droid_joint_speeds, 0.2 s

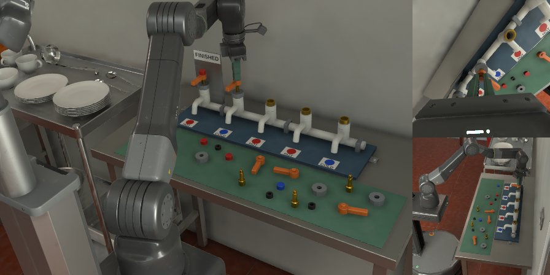R joints -20 58 37 0 84 67, 734 180 165, 0 0 -100, -72 -69 0, 10. Torso joints 452. Base. Camera -482 -611 894, 66 51 -55, 56 -82 -9

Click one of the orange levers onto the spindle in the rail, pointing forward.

[0.00, 0.03, 0.05, 0.00, -0.08, 0.00, 1.00, 0.000, 0.000, 0.000, 0.00]
